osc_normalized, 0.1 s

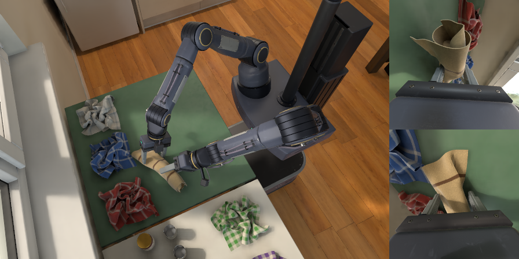R 640 17 832, 34 23 -91, -94 3 -34, 69. L 612 102 859, 81 -27 -52, 54 -2 84, 43. Base. Camera 651 490 1867, -19 -44 -88, -90 44 -3

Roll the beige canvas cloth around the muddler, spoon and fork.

[0.006, 0.000, 0.002, 0.000, 0.000, 0.000, -0.26, 0.000, 0.000, 0.000, 0.000, 0.000, 0.000, 0.28, 0.000, 0.000, 0.000]
